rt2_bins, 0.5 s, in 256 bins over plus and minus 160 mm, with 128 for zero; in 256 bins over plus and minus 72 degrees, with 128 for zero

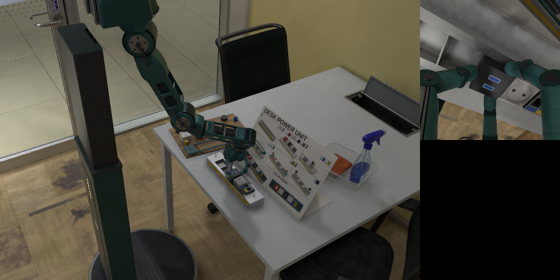R 412 -109 56, 0 -2 -100, 8 -100 2, 42, tips 0 -25 150, 27 15 152, -28 16 152. Base. Camera -359 -1269 1323, 38 69 -62, 88 -47 2

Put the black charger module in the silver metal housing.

0 128 128 120 128 128 128 208 128 129 127 129 126 128 126 127 129 128 128 128
